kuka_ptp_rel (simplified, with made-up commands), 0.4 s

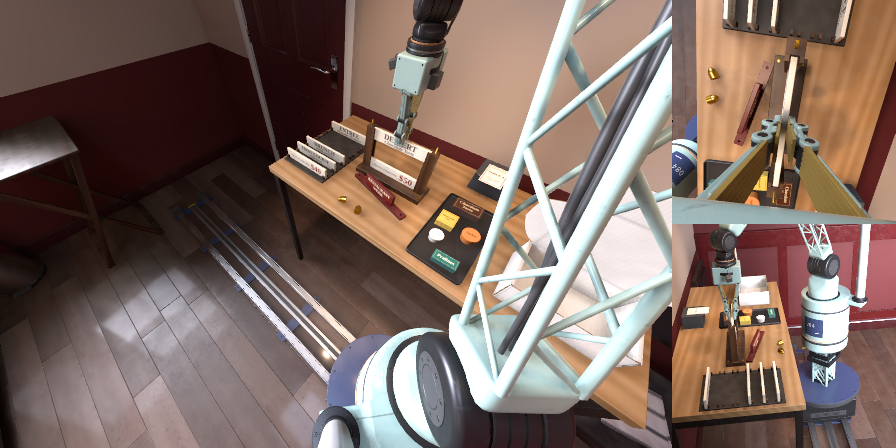R joints 8 23 109 0 48 -49, 694 -94 1041, 0 0 -100, 66 -75 0, 9. Torso joints 55. Base. Camera 53 202 1475, 59 -7 -81, -12 -99 0

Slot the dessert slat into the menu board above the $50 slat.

PTP_REL {A1 -0.02, A2 3.66, A3 3.04, A4 -0.05, A5 -6.71, A6 0.08}
GRIP(0.0)
